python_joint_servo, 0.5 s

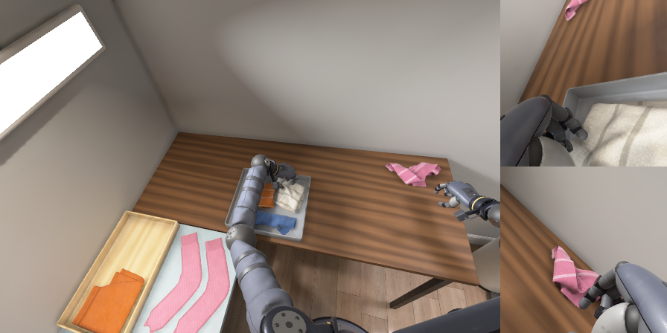R joints 47 54 -57 92 51 -33 24, 648 -266 84, 28 15 -95, 91 27 31, 17, tips 15 24 124, 15 69 125, 6 43 74, -10 40 66, -22 39 59. L joints 55 34 -42 50 83 -69 -60, 662 305 35, 0 0 -100, -54 84 0, 22, tips 15 -21 124, 15 -73 126, 7 -43 74, -10 -40 66, -21 -39 60. Torso joints 672. Base. Camera 54 213 972, 58 24 -78, 21 -97 -14
right.servo_j([0.827, 0.947, -1.002, 1.602, 0.882, -0.582, 0.423])
right.gripper.move(0.017)
right.move_thumb(0.015, 0.024, 0.124)
right.move_index(0.015, 0.069, 0.125)
right.move_middle(0.006, 0.043, 0.074)
right.move_ring(-0.010, 0.040, 0.066)
right.move_little(-0.022, 0.039, 0.059)
left.servo_j([0.962, 0.601, -0.727, 0.867, 1.451, -1.210, -1.054])
left.gripper.move(0.022)
left.move_thumb(0.015, -0.021, 0.124)
left.move_index(0.015, -0.073, 0.126)
left.move_middle(0.007, -0.043, 0.074)
left.move_ring(-0.010, -0.040, 0.066)
left.move_little(-0.021, -0.039, 0.060)
torso.move(0.672)
base.move(0.000, 0.000, 0.000)

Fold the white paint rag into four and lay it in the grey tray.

right.move_index(0.016, 0.069, 0.125)
right.move_little(-0.021, 0.039, 0.059)
left.servo_j([0.958, 0.594, -0.726, 0.855, 1.450, -1.203, -1.065])
left.gripper.move(0.013)
left.move_thumb(0.016, -0.029, 0.123)
left.move_index(0.016, -0.065, 0.125)
left.move_middle(0.007, -0.043, 0.072)
left.move_ring(-0.010, -0.040, 0.064)
left.move_little(-0.021, -0.040, 0.058)
